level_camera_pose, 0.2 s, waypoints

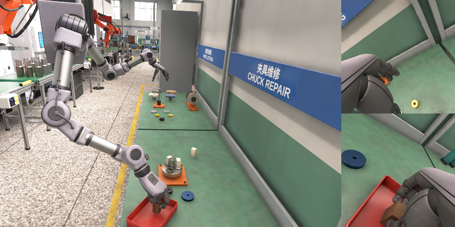R -26 637 709, 0 100 1, 90 0 -44, 31, tips 15 24 124, 23 70 125, 5 70 125, -12 42 56, -28 39 51. L -67 335 1717, 0 100 0, -95 0 -31, 96, tips 15 12 123, 26 -105 124, 5 -106 125, -16 -106 122, -40 -102 103. Base. Camera 685, 2 34 94, 100 -4 0
R494659427500600501590500456031t500500500i500500500m500500500r500500500l500500500 L483584679500600500405500469096t500500500i500500500m500500500r500500500l500500500 B500500500

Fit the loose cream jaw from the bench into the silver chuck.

R494653427500600501589500455041t500495500i500505500m500505500r500499506l500499505
